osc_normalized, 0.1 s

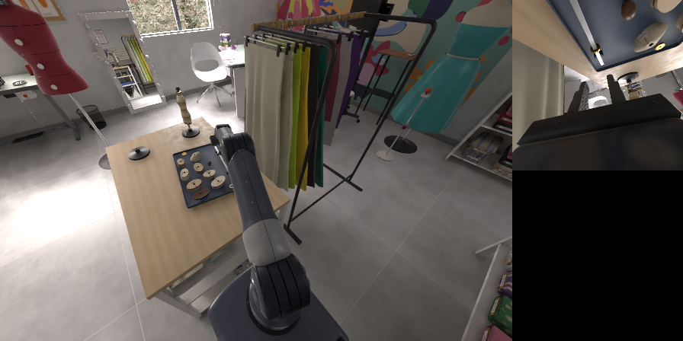R 832 -230 887, 65 -14 -74, 22 97 1, 36. Base. Head -36 45. Camera 8 105 1534, 57 -41 -71, -59 -81 0

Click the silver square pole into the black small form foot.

[0.015, 0.049, -0.046, -0.001, 0.012, 0.024, 0.34, 0.000, 0.000, 0.000, 0.000, 0.000]
